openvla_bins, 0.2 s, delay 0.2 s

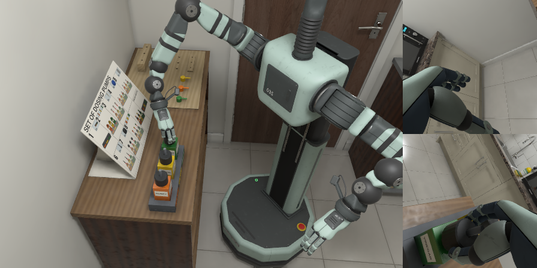R -124 6 1248, 0 69 73, 36 68 -64, 42, tips 12 12 105, 20 67 106, 5 66 106, -9 34 55. L 328 293 926, 0 69 72, 86 -37 36, 81, tips 13 10 103, 18 -89 104, 3 -89 105, -11 -90 102. Base. Camera 1067, 0 -69 -73

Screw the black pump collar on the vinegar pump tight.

128 128 128 128 168 171 74 128 123 130 129 129 128 128 130 129 128 128 127 128 128 128 128 128 128 255 128 128 128 128 128 128 128 128 128 128 128 128 128 128 128
